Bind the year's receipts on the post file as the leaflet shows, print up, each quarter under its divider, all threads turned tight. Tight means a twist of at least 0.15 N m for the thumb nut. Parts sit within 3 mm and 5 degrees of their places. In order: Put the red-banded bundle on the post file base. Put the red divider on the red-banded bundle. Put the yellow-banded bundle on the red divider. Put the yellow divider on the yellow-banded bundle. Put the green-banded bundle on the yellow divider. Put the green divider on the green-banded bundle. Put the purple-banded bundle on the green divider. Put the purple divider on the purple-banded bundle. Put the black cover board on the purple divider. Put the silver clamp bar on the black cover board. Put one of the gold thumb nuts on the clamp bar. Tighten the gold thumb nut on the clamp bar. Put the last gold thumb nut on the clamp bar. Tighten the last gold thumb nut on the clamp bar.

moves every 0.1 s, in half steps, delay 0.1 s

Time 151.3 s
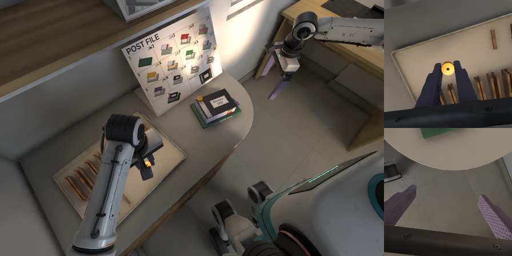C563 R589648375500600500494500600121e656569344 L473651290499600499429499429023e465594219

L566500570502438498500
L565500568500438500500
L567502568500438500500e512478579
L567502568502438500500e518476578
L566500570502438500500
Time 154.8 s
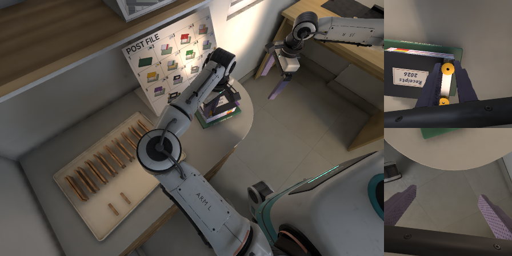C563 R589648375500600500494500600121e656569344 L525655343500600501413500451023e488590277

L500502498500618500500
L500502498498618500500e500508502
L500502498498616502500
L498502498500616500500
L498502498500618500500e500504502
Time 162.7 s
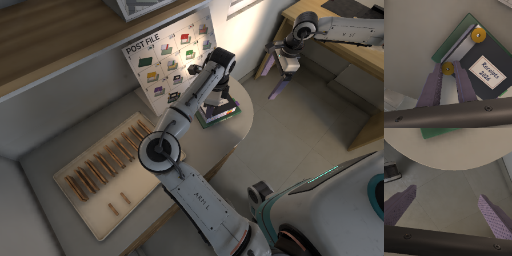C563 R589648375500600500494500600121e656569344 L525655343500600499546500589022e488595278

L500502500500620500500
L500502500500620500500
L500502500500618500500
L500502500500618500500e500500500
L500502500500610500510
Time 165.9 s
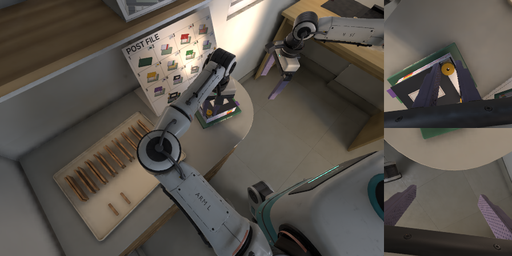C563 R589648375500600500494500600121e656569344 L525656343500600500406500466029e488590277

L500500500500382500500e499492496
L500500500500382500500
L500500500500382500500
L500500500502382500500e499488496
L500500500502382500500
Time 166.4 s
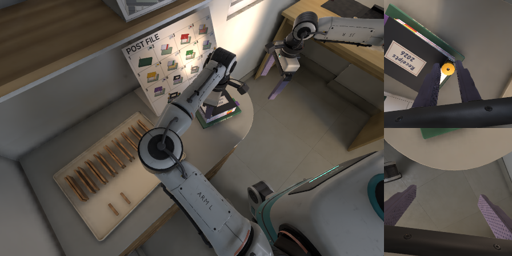C563 R589648375500600500494500600121e656569344 L525656343499600500490500401029e488588277

L500498500500382500500
L500500500500390498486e502490500
L500500500500430500500
L500500500500480500500
L500500500500544500500
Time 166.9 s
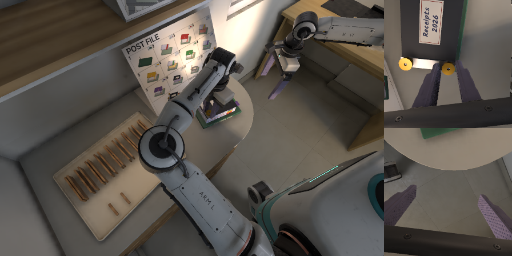C563 R589648375500600500494500600121e656569344 L525655343499600500569500428029e489586277

L500500500500594500500
L500500500500614500500e496508497
L500500500500618500500
L500500500500618500500
L500500500500618500500e498508500
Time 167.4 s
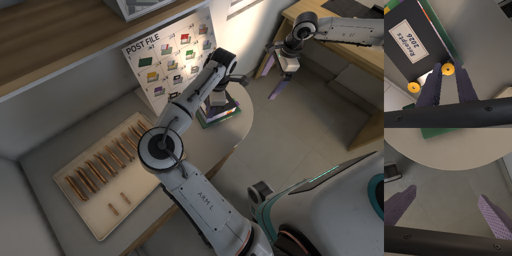C563 R589648375500600500494500600121e656569344 L525655343499600500486500401024e488589277

L500500500500618500500
L500502500500618500500
L500502500500618500500e500504502
L500502500498618500500
L500502500498618500500
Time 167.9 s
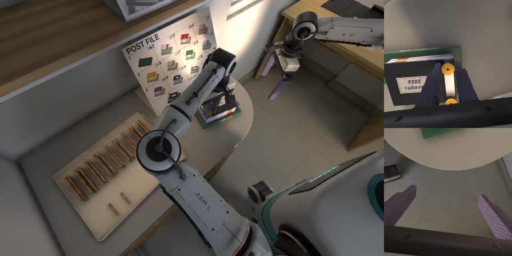C563 R589648375500600500494500600121e656569344 L525655343500600501405500470024e488591277

L500502500500618500500e500504502
L500502500500618500500
L500502500500618500500
L500502500500618500500
L500502500500620500500e500502500
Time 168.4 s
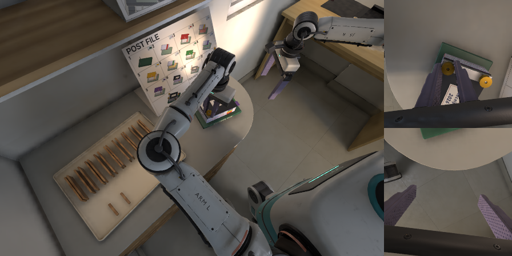C563 R589648375500600500494500600121e656569344 L525655343500600500431500573024e488593278

L500502500500620500500
L500502500500618500500
L500502500500618500500
L500502500500618500500e500500500
L500502500500618500500
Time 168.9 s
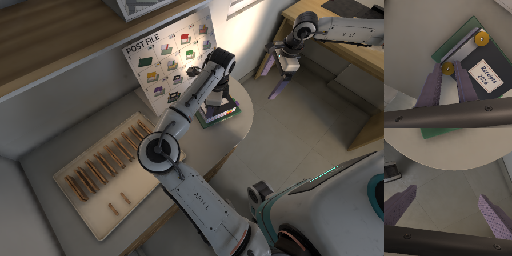C563 R589648375500600500494500600121e656569344 L525656343500600500536500593024e488594278

L500502500500618500500
L500502500500618500500
L500502500500618500500e500502500
L500502500500618500500
L500502500500610500510
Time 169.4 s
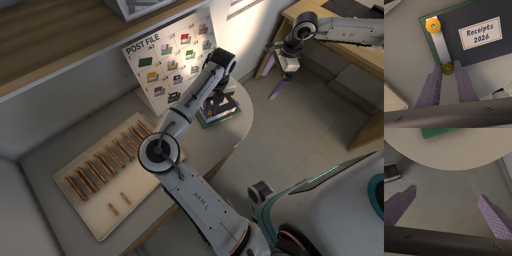C563 R589648375500600500494500600121e656569344 L525656343500600500600500508024e488596278

L500502500500572500506
L500502500500528500500
L500502500500506500500
hold
hold
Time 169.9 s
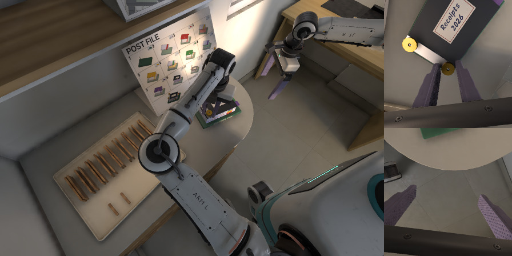C563 R589648375500600500494500600121e656569344 L525656343500600500594500465030e488597278

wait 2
L500498500500450500500e500490498
L500498500500400500500
L500500500500384500500
L500502500500382500500
L500500500500382500500e500494500
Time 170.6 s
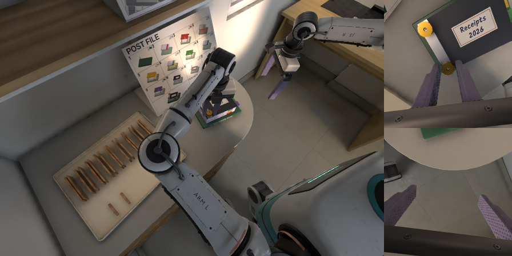C563 R589648375500600500494500600121e656569344 L525656342500600500594500534030e488596278

L500498500500382500500
L500500500500382500500e500490498
L500502500500382500500
L500498500500382500500
L500498500500382500500
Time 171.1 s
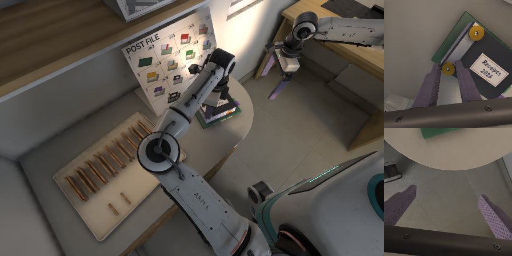C563 R589648375500600500494500600121e656569344 L525656343500600500510500599030e487594278

L500500500500382500500e502490502
L500500500500382500500
L500500500500382500500
L500502500500382500500e502494502
L500500500500382500500
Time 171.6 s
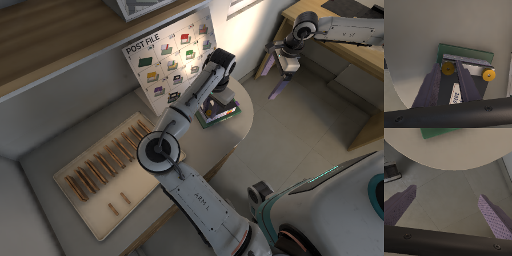C563 R589648375500600500494500600121e656569344 L525656343500600500415500553030e488592277

L500498500500382500500
L500500500500382498500e502488500
L500500500500382498500
L500498500500382500500
L500500500500382500500
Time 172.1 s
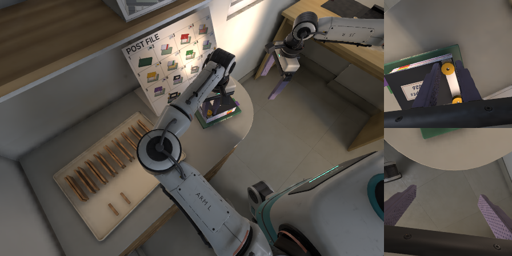C563 R589648375500600500494500600121e656569344 L525656343500600500416500446030e488590277

L500500500500382500500e502490500
L500500500500382500500
L500500500500382500500
L500500500500382500500e502488498
L500500500500382500500
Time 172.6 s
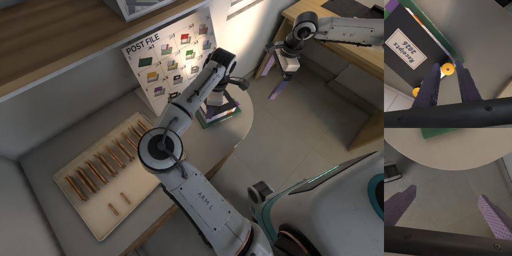C563 R589648375500600500494500600121e656569344 L525656343500600500512500401030e489588277

L502500500500390500486
L500500500502430500500
L500500500502480500500
L500500500500542500500
L500500500500594500500e500504502
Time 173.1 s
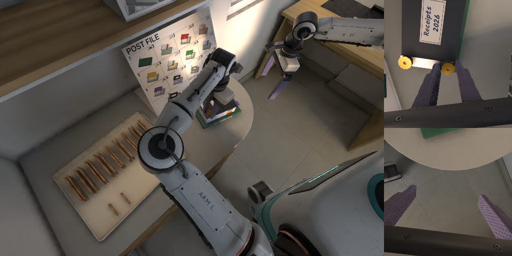C563 R589648375500600500494500600121e656569344 L525656343500600500565500424024e488588277

L500500500500616500500
L500500500500618500500
L500500500500618500492e498508500
L500500500500618500500
L500500500500618500500
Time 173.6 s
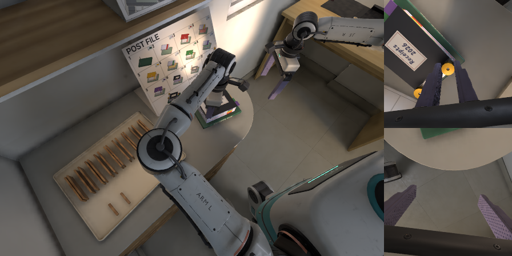C563 R589648375500600500494500600121e656569344 L525656343500600500464500407023e488590277

L500500500500618500500e500506502
L500500500500618500500
L500500500500618500500
L500500500500618500500e500504502
L500500500500618500500
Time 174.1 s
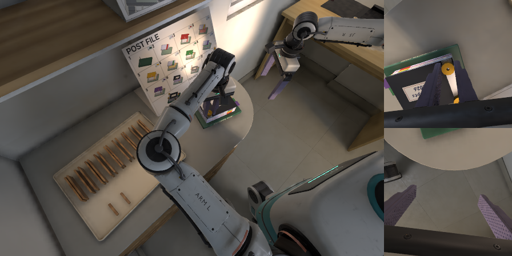C563 R589648375500600500494500600121e656569344 L525656343500600500400500492023e488592277

L500502500500618500500
L500502500500618500500e500504500
L500502500500618500500
L500502500500618500500
L500502500500618500500e500502500
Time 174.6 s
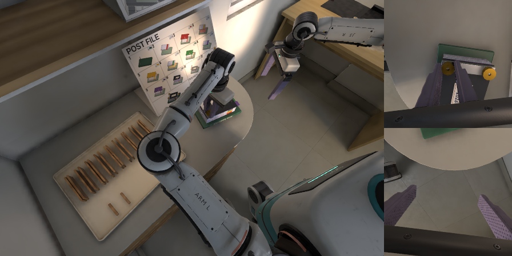C563 R589648375500600500494500600121e656569344 L525656343501600500449500586023e488594278

L500502500500618500500
L500502500500618500500
L500502500500618500500
L500502500500618500500e500502500
L500502500500620500500
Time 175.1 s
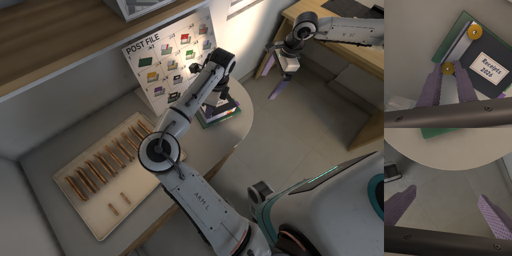C563 R589648375500600500494500600121e656569344 L525656343500600499555500583023e488595278

L500502500500620500500
L500502500500618500500e500502500
L500502500500618500500
L500502500500610500510
L500502500500570500506
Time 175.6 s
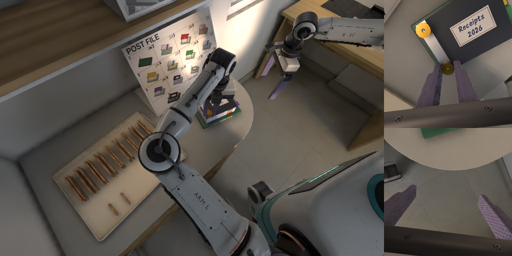C563 R589648375500600500494500600121e656569344 L525656343500600500599500487023e488596278

L500502500500528500500
hold
hold
hold
hold
hold
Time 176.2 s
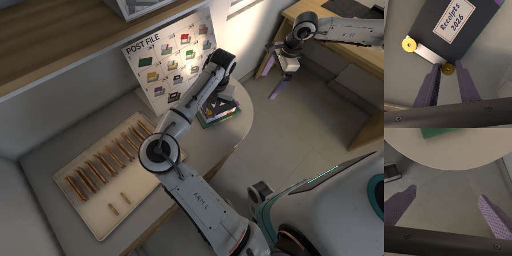C563 R589648375500600500494500600121e656569344 L525656343500600500594500465029e488597278

L500498500500450500500e500490498
L500498500500400500500
L500500500500384500500
L500502500500382500500
L500500500500382500500e500496500
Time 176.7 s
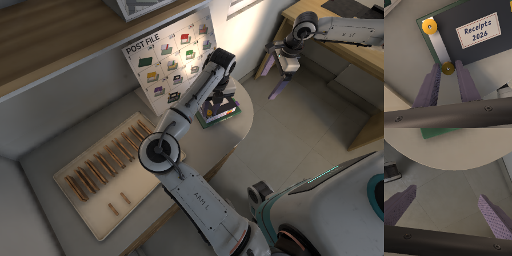C563 R589648375500600500494500600121e656569344 L525656342500600499590500545029e488596278

L500500500500382500500
L500500500500382500500e500494500
L500500500500382500500
L500500500500382500500e500490498
L500500500500382500500
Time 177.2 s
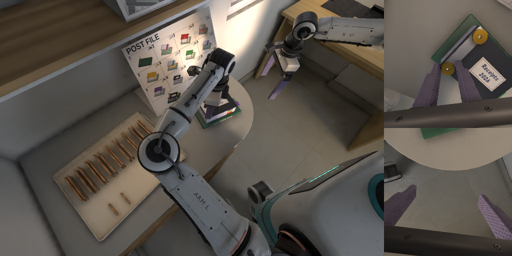C563 R589648375500600500494500600121e656569344 L525656342501600500499500600029e488594278

L500498500500382500500
L500500500500382500500
L500500500500382500500e502490502
L500500500500382500500
L500500500500382500500
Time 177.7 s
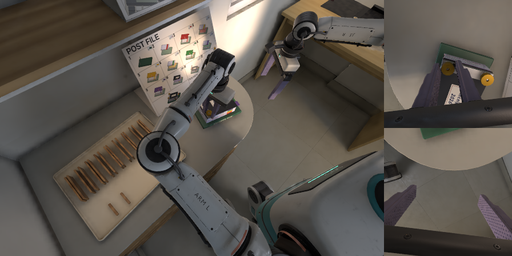C563 R589648375500600500494500600121e656569344 L525656343500600501409500542029e487592277

L500500500500382500500e502494502
L500500500500382500500
L500500500500382500500e502490500
L500500500500382498500
L500498500500382500500
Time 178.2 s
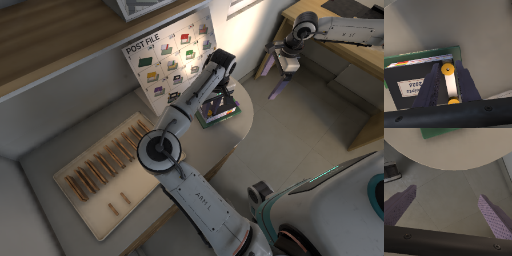C563 R589648375500600500494500600121e656569344 L525656343500600500422500437029e488591277

L500500500500382500500e502490500
L500500500500382500500
L500498500500382500500
L500500500500382500500e502492500
L500500500502382500500
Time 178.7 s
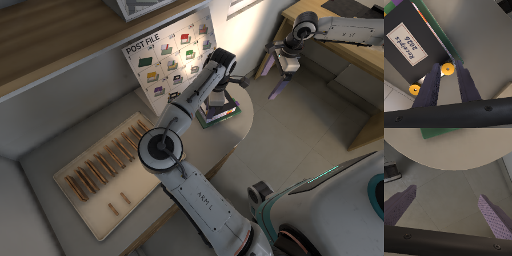C563 R589648375500600500494500600121e656569344 L525656343499600500523500403029e489588277

L500500500502390500486e502488500
L500500500500430500500
L500500500500480500500
L500502500500540500500
L500502500500588500500
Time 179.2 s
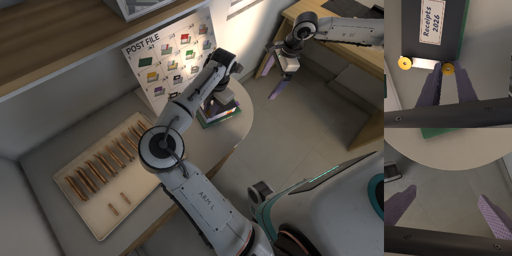C563 R589648375500600500494500600121e656569344 L525656343499600500559500419023e489587277

L500502500500608500500e498506500
L500502500500610500500
L500502500500610500500
L500502500500610500500
L500502500500610500500e500504502
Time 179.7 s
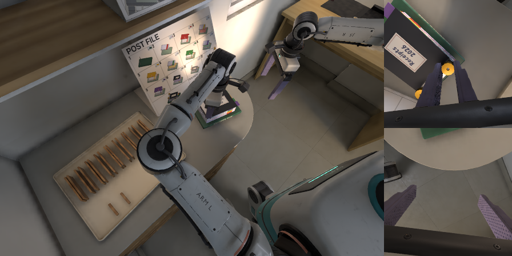C563 R589648375500600500494500600121e656569344 L525656343500600501462500408022e488590277

L500502500500612500500
L500502500500612500500
L500502500500610500500
L500502500500610500500e500506502
L500502500500612500500
